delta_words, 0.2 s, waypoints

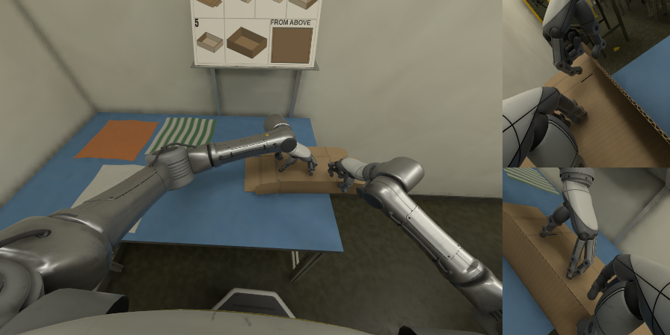R 313 564 400, -4 99 10, -35 -10 93, 16, tips 17 31 121, 17 81 123, 6 47 80, -11 43 72. L 184 593 476, -4 100 1, -100 -4 -1, 104, tips 9 10 133, 25 -113 135, 7 -112 135, -11 -113 132. Base. Head 5 50. Camera 1414, 0 77 64, 100 0 0

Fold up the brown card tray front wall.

R down 4 near 15 tipaway 0 open 6t499493501i500500500m500500500r500500500 L left 1 down 6 near 1 tipleft 2t500500500i500500500m501502501r500500500 B500500500
